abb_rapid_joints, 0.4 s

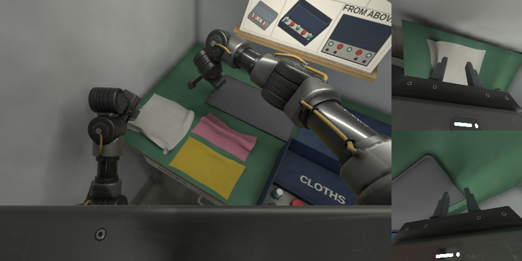R joints 68 -2 -71 45 -69 -55 -12, 698 -81 57, 44 -21 -87, 70 69 19, 36. L joints 11 -1 -3 116 0 -101 64, 533 234 68, 45 -3 -89, 78 -48 41, 43. Torso joints 769. Base. Head 0 60. Camera 117 0 648, 50 0 -87, 0 -100 0
T_ROB_R: MoveAbsJ [68.5,-1.6,-70.6,45.4,-69.2,-55.1,-12.2], vmax, fine, tool0;
T_ROB_R: g_MoveTo 35.7;
T_ROB_L: MoveAbsJ [11.4,-0.9,-2.8,116.2,-0.1,-100.9,63.7], vmax, fine, tool0;
T_ROB_L: g_MoveTo 43.4;
Set_torso [768.5];
Set_base [0.0,0.0,0.0];
Set_head [0.0,59.9];

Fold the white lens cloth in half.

T_ROB_R: MoveAbsJ [64.2,0.2,-60.0,56.3,-81.0,-58.1,8.9], vmax, fine, tool0;
T_ROB_R: g_MoveTo 35.5;
T_ROB_L: MoveAbsJ [11.5,-0.8,-2.9,116.2,-0.1,-100.9,63.8], vmax, fine, tool0;
Set_head [0.2,59.9];
